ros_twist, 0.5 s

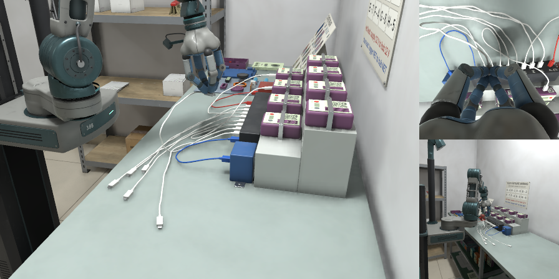R 464 151 965, 23 -2 -97, 75 64 16, 5, tips 0 -14 158, 15 0 159, 0 10 158, -11 0 158. Base. Camera 743 -795 1276, -26 86 -44, 96 28 -1

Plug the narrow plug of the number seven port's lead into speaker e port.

twist: {linear: {x: 0.142, y: 0.084, z: -0.067}, angular: {x: 0.02, y: 0.16, z: 0.22}}
gripper: {position: 0.000}
thumb: {thumb_x: 0.000, thumb_y: 0.003, thumb_z: -0.003}
index: {index_x: -0.007, index_y: 0.000, index_z: -0.004}
middle: {middle_x: 0.000, middle_y: -0.005, middle_z: -0.003}
ring: {ring_x: 0.007, ring_y: 0.000, ring_z: -0.005}
cmd_vel: {linear: {x: 0.000, y: 0.000}, angular: {z: 0.000}}
